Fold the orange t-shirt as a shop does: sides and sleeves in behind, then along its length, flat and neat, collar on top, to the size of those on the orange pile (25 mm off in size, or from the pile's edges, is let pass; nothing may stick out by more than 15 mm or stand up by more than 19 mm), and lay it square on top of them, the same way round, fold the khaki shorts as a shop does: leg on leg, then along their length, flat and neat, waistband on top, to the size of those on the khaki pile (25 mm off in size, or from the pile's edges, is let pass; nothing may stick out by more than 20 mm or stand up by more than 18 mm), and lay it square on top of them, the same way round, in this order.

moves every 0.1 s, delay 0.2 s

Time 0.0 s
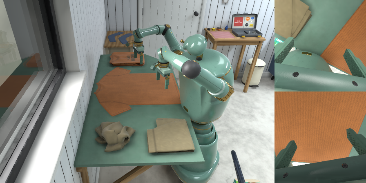C533 R502698660500600500463500593110e559650704 L540696565501600500462500593110e568632498

hold
B497498500
B490493500
B482486500
R502499503 B476481499
B472478499
B472478500
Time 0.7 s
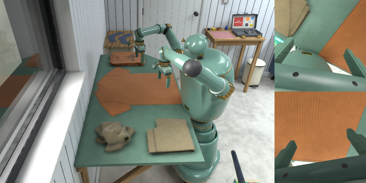C533 R505698666500600500463500593110e561650708 L544696570501600500462500593110e570632503

L501499499 B475481500
B481486500
B490492500
B496496503
B497496511
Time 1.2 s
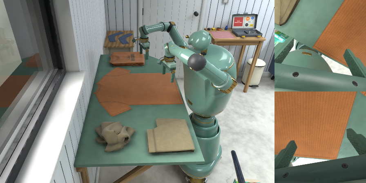C533 R514698680500600500463500593110e570650723 L552696585500600500463500593110e579632517

B495494522
B491491533
B488487542
B487484551
L500500501 B485482560
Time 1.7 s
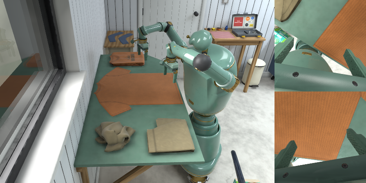C533 R510698674500600500456500590110e565650723 L556696582501600500455500589110e586632518

B483480566
B481478571
B480477575
B480476578
B480476579
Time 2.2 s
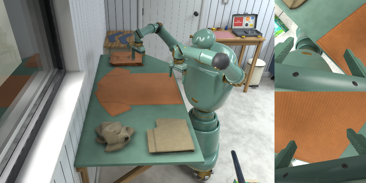C533 R501698655500600500436500577110e544650716 L568696577501600500435500576110e612632522

B480476578
B480476577
B481477573
B482479568
B483481562
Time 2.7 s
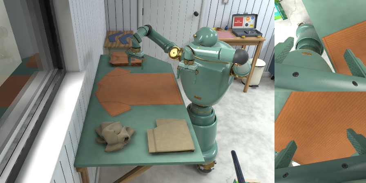C533 R497698630500600500416500555110e520650701 L584696575500600500416500554110e642632535

R501500500 B485484554
B488486546
B491489536
B493492526
B495495515
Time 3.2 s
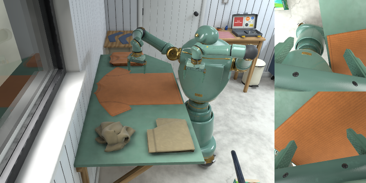C533 R499698614500600500407500537110e506650685 L594696576500600500407500536110e661632550

hold
hold
hold
hold
hold
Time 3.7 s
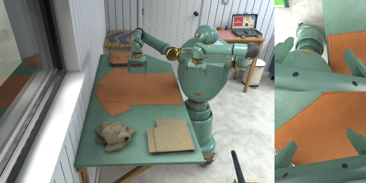C533 R499698609500600500405500532110e503650681 L597696577500600500405500531110e665632555

R496501496500506500493 L498501503500498500493
R490503490500512500487 L495504505500497500487
R487505487500514500500 L494506505500497500500
R486506487500514500493 L494507506500496500493
R486507486500513500500 L493509507500496500500
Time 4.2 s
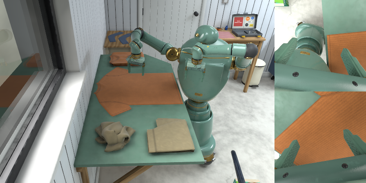C533 R497699607500600500409500541097e502649679 L596697578500600500404500529097e664632555

R485509484499513500493 L493511508500496500493
R483511483499514501500 L492512509500496501500
R482512483499514501494e495501482 L492513509500496501494
R482513482499514501500e495501480 L493515509500496500500
R482515482500514500493e496500479 L492516509500496500493
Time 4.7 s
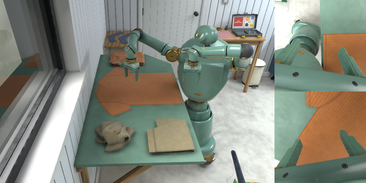C533 R488704598500600501424500565077e500647670 L591703582500600500402500521077e658633557

R482516482500514500500 L492517508500497500500
R482516482499514501493 L492518508500497501493
R482517482499514501500 L493519509500496501500
R482518483499514501494 L493519509500496500494
R483519484499514500500 L493520509500496500500
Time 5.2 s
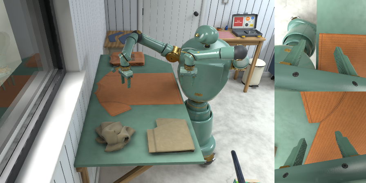C533 R478713588500600501444499583063e499647657 L587712587500600500401500514063e651636558

R484519484499514500493 L494520509500496500493
R485519485499514501500 L495520508500496501500
R485519486499513501497 L495521507500496501497
R486523487499511501500 L496524507500497500500
R486527487499509501496 L496528508500497500496
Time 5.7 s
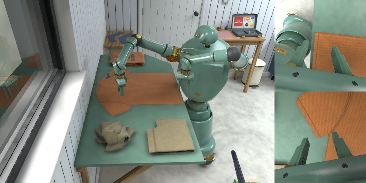C533 R469724579500600501467499594047e498649643 L583724591500600500400500507047e643640560

R486532488500509500500 L497533508500497501500
R487535488500509500496 L497535507500497501496
R488536488499509501500 L497536507500497500500
R489535489499508501497 L497534507500497500497e485522502
R491529492499508501500 L498528506500497501500
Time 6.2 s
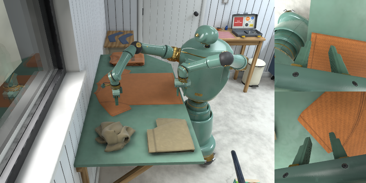C533 R462741572501600501485499599039e498658629 L581741595500600500400500501039e635648562

R493522494499508501500 L499522504500498501500
R496511497499505500500 L500512502
hold
hold
R501499500500500501500
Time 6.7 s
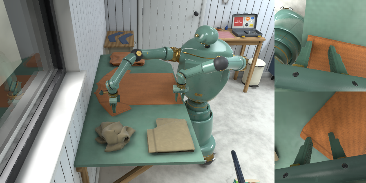C533 R458753568500600500497500600036e499668621 L580753597500600500400500497036e629657563

hold
hold
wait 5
R500502500 L500502500
R499507499 L501508500
R498511499 L502511500
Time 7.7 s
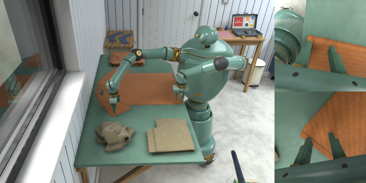C533 R458753568500600500497500600036e499668621 L580753597500600500400500497036e629656563

R498511499 L501510500
R499508499 L501508500500499500500
R500505500 L501505500
L500502500
L500502500
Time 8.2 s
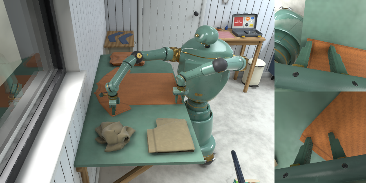C533 R458757567500600500497500600036e499672619 L580758597500600500400500497036e628659563

R500504501
L500502500
R500503500
hold
R500503501500500500493 L499502500500501500493
R500503502 L498502500
R500503503500500500490 L497502500500500500490
R500503503 L497502500
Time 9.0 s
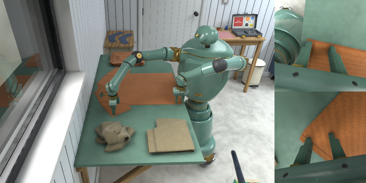C533 R458757568500600500497500600030e499672619 L581758597500600500400500497029e628660563

R500503504501500500494 L497501500500500500494
R500503505 L497502500
R500504504500500500497 L497502500499500501496
R500503504 L497502500
R500503504501500499494 L497502500500500500495
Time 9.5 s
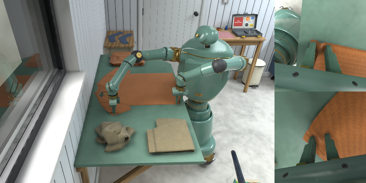C533 R458757569500600500497500600018e499671620 L579758597501600500400501497017e627661564

R500504504 L496502500
R500504504500500500497 L496502500500500500497
R500504505 L497502500
R500503505501500500497 L497501500500500501497
R500504505 L496502500
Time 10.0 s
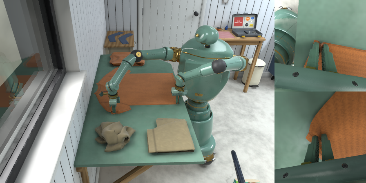C533 R458757570500600499497501600008e498671621 L578758597501600500400501497008e627662564

R500504504 L496502500
R500503505 L497502500
L497502500
R500504503500500500490 L498502500500500500490
hold
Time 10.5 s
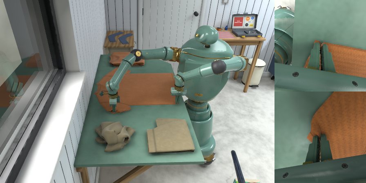C533 R458757571500600500497500600005e498670622 L576758597500600500400500497005e626663563

R500503502
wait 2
Le503510494
hold
R500499502 L500499500
R500493504 L500496501
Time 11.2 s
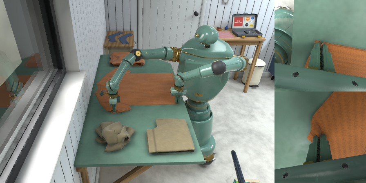C533 R458757572500600499497501600004e497670623 L576758597500600500400500497004e627665562

R500486505 L500492501
R501481506 L500489501
R501480507 L500489501
R501481508 L500489502
R500481510e496493515 L501490502
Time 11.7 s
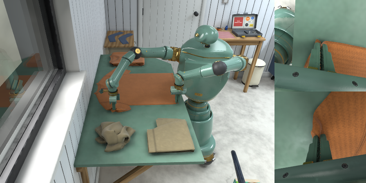C533 R457752573500600500497500600004e497666626 L576755597500600500400500497003e628663562

R500481512e495496520 L501491502
R500481516e497492522 L500491504
R500480519e498490523 L500491505
R501481521 L501492505
R501481523 L501492505
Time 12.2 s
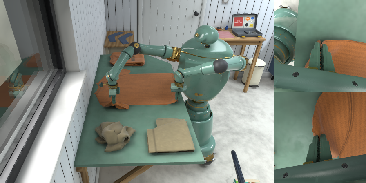C533 R457742580499600500497500600004e495661636 L576750598500600500400500497003e628660562

R500482523 L500493505
R500484522 L500494504
R500487519 L500495503
R500490516 L500495503
R501494510 L501497503
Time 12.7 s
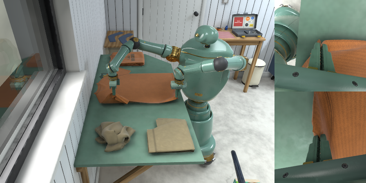C533 R457733590500600499497501600004e494657651 L576747601500600500400500497003e628657563

hold
hold
L500500500
hold
R500499501
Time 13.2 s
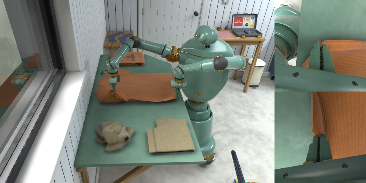C533 R457729596500600500497500600004e494657656 L576745602500600500400500497003e628657564

hold
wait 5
B497499500
B489496501
B478492501
B469488500
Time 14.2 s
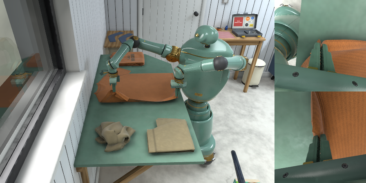C533 R457729596500600500497500600004e494657656 L576745602500600500400500497003e628657565

B462485500
B457483500
B455483500
B457484501
B461485501
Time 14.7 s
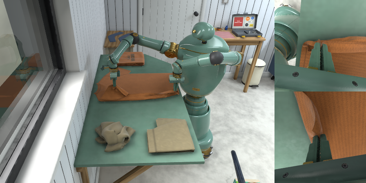C533 R456729617500600500497500600004e494657675 L575745623500600500400500497003e627657583

B468488500
B477491500
B487495500
hold
hold
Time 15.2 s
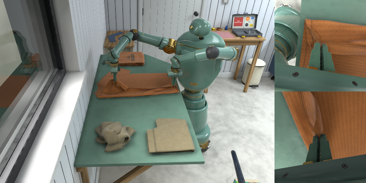C533 R455729636500600500497500600004e493658695 L574745642500600500400500496003e627657603

hold
hold
hold
hold
hold
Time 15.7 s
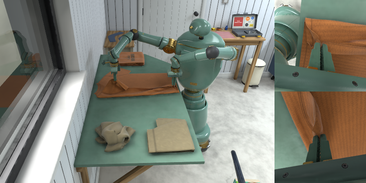C533 R455729636500600500497500600004e493657696 L574745642500600500400500496003e627657605

hold
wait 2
R501503505 L501500498
R500506511 L501500495
R500508515 L501500493
R500510517 L502501492
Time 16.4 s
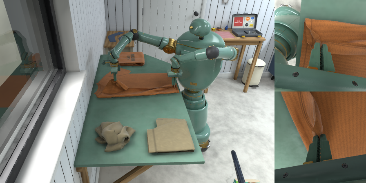C533 R455729636500600500497500600004e493658697 L574745642500600500400500497003e627657604

R500512518 L502502492
R501513518 L501502493
R501513517 L501502494
R500513516 L502502495
R501514515 L502503497
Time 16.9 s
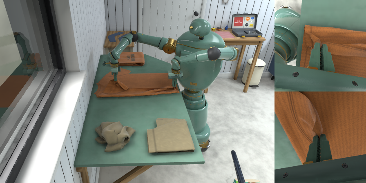C533 R455736646500600500497500600004e492665706 L575746638500600501400500497003e629658602

R501515514 L501505498
R500516514 L501508499
R500517514 L501510499
R501517512 L501510499
R501515511 L501509499
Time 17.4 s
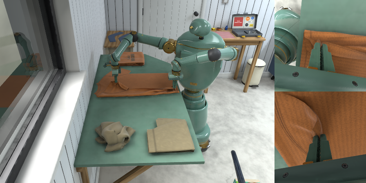C533 R455744654500600500497500600004e493667711 L575749636500600500400500497003e629659601

R500513509 L501508500
R500509507 L501507500
R500505504
hold
hold
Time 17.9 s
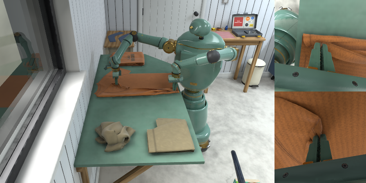C533 R455752659500600500497500600004e493667712 L576754635500600500400500497003e628662601

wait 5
R501500502
R500500504
R500500506
R500500507500500500514
R501500508500500500509
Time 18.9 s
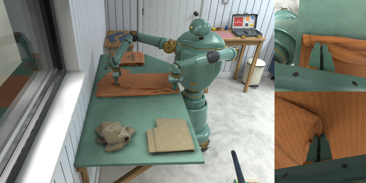C533 R455753660500600500497500600004e493666713 L576754635500600500400500497003e628662601

R501500509500500500508
R500500509
R500499510500500500512
R500499510
R500499509500500500513
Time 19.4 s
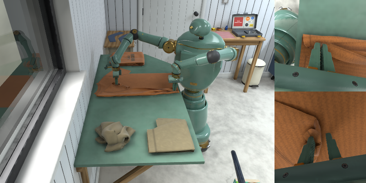C533 R455753664500600500497500600026e494663714 L576754635500600500400500497003e628662601

R501499508
R501500506
hold
R500499501
R500499501
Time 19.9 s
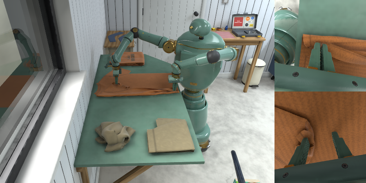C533 R455753669500600500497500600050e495660715 L576754635500600500400500497003e628662601

hold
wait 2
R501500503
R501501507
R501502510
R501502511
